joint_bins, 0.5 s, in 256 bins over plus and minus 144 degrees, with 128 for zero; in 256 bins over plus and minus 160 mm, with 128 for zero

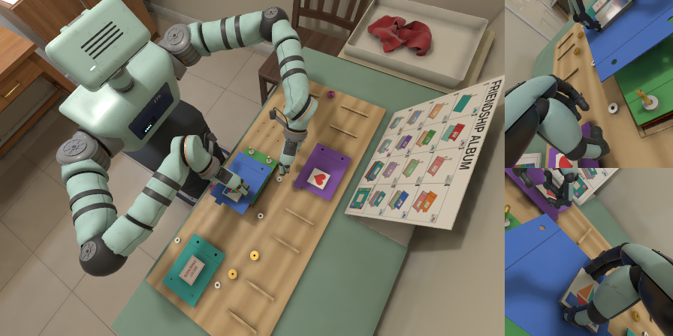R joints 108 55 -72 124 98 -111 129, 517 -62 878, 1 0 -100, 100 0 1, 51, tips 13 7 104, 18 70 105, 3 70 105. L joints 108 60 -83 89 132 -59 -14, 609 81 853, 0 0 -100, -27 96 0, 15, tips 14 -20 91, 14 -59 92, 5 -37 62. Torso joints 103. Base. Camera 739 -164 1551, -29 24 -93, 84 53 -13

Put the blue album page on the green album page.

129 127 127 128 129 127 130 115 128 128 128 128 128 128 128 128 128 128 128 128 128 128 128 128 49 128 128 128 128 128 128 128 128 128 128 128 128 128
